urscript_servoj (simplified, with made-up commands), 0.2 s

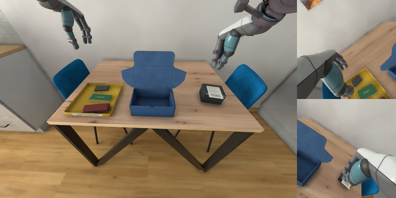R joints 137 63 -78 120 74 -85 57, 698 -249 1057, 1 0 -100, 100 0 1, 0, tips 21 50 153, 30 65 154, 6 63 154. L joints 0 123 47 101 97 -59 36, 782 348 1107, -1 -1 -100, -100 6 1, 69, tips 21 -13 153, 30 -103 154, 6 -103 154. Torso joints 288. Base. Head 4 42. Camera 259 5 1244, 74 5 -67, 7 -100 0
right: servoj([2.3869, 1.0938, -1.3683, 2.0997, 1.2881, -1.4918, 0.9960])
right: rq_move(255)
right: set_thumb([0.021, 0.050, 0.153])
right: set_index([0.030, 0.065, 0.154])
right: set_middle([0.006, 0.063, 0.154])
left: servoj([-0.0081, 2.1520, 0.8247, 1.7627, 1.6898, -1.0344, 0.6306])
left: rq_move(106)
left: set_thumb([0.021, -0.013, 0.153])
left: set_index([0.030, -0.103, 0.154])
left: set_middle([0.006, -0.103, 0.154])
set_torso([0.288])
set_base([0.000, 0.000, 0.0000])
set_head([0.0685, 0.7317])

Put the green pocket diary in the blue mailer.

right: rq_move(254)
right: set_thumb([0.021, 0.053, 0.152])
right: set_index([0.030, 0.062, 0.154])
left: servoj([-0.0386, 2.1283, 0.7879, 1.8108, 1.6253, -0.9746, 0.6744])
left: rq_move(101)
left: set_thumb([0.021, -0.012, 0.153])
left: set_index([0.030, -0.104, 0.154])
left: set_middle([0.006, -0.104, 0.154])
set_base([0.000, 0.000, -0.0002])
